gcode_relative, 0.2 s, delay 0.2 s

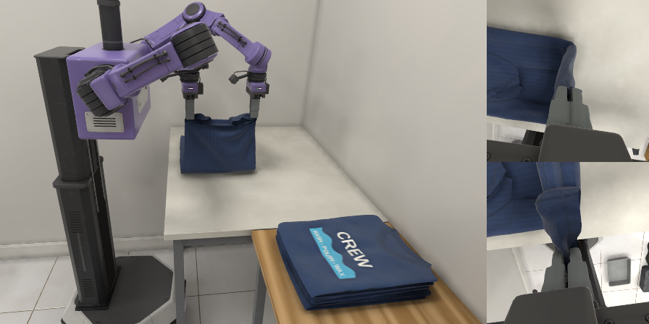R 287 11 246, 0 0 -100, 13 -99 0, 7. L 519 41 246, 0 0 -100, 13 -99 0, 4. Base. Camera 344 -1170 638, 11 89 -44, 99 -9 6

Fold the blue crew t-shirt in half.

T1 G91 G1 X-3.0 Y25.6 Z13.7 A0.0 B0.0 C0.0 S6.3
T2 G91 G1 X-3.6 Y26.4 Z13.8 A0.0 B0.0 C0.0 S0.0
